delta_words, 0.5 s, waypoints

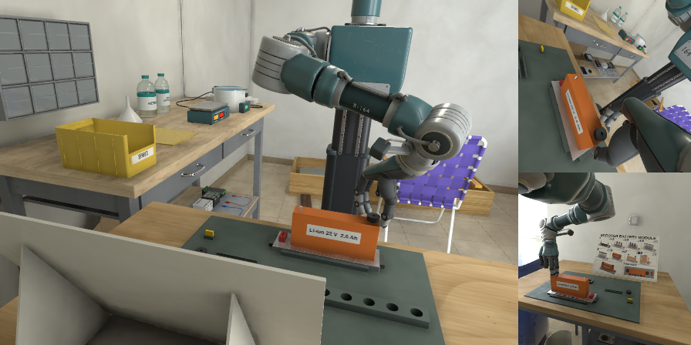R 243 315 628, 0 100 0, -35 0 94, 43, tips 15 18 125, 24 76 125, 6 76 126, -10 40 66, -21 39 59. Base. Camera 1250, 1 35 94, 100 -4 0

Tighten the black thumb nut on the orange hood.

R right 0 tipaway 0 close 14t500509500i500493500m500493500r500500500l500500499 B500500500
